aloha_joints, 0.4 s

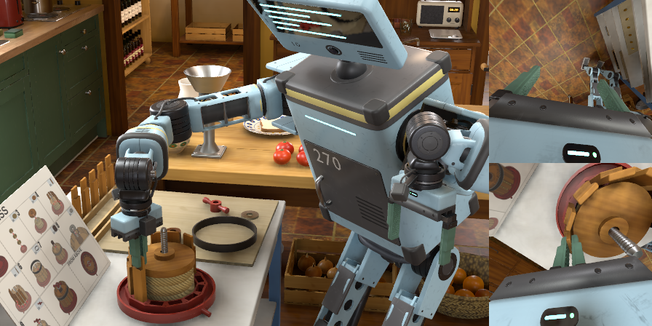R joints 106 22 -88 72 -96 87 126, 593 -130 133, 0 0 -100, -97 -24 0, 7. L joints 134 90 -85 130 -72 110 -137, 306 411 310, -1 0 -100, 0 -100 0, 110. Torso joints 440. Base. Camera 1270 1205 944, -55 -75 -37, -81 59 0
[2.334, 1.578, -1.487, 2.275, -1.265, 1.915, -2.391, 1.00, 1.845, 0.377, -1.534, 1.248, -1.677, 1.521, 2.201, 0.06, 0.440, 0.000, 0.000, 0.000]

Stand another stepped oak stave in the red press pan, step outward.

[2.334, 1.577, -1.488, 2.274, -1.265, 1.915, -2.391, 1.00, 1.830, 0.373, -1.539, 1.237, -1.686, 1.507, 2.195, 0.00, 0.440, 0.000, 0.000, 0.000]
